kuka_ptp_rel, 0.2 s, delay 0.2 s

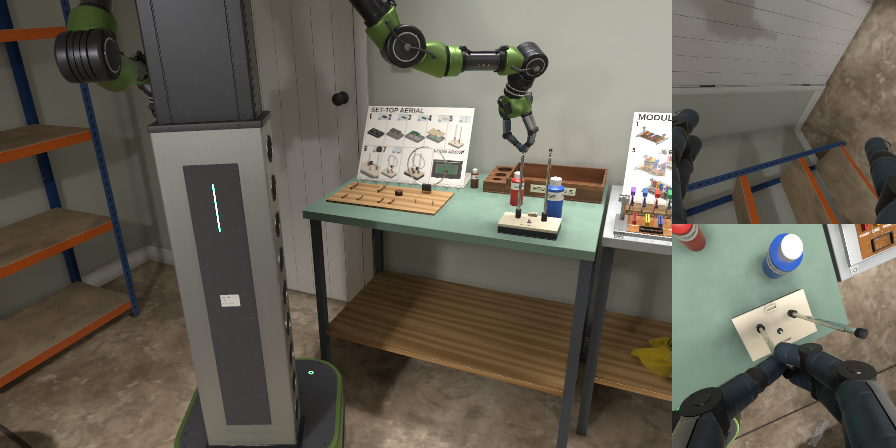R joints 81 31 56 22 -99 51, 191 -785 984, -11 -25 -96, -66 -70 26, 0, tips 0 -7 145, 12 1 144, -12 10 147. L joints 2 -50 137 1 -67 -2, 315 221 1080, 87 0 -50, -50 0 -87, 126, tips 0 75 145, 12 -74 147, -12 -74 147. Torso joints 837. Base. Camera -1282 -335 1367, 93 6 -37, 4 -100 -6

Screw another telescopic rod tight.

R: PTP_REL {A1 -0.61, A2 -0.30, A3 0.45, A4 -2.76, A5 8.47, A6 19.84}
R: GRIP(0.4)
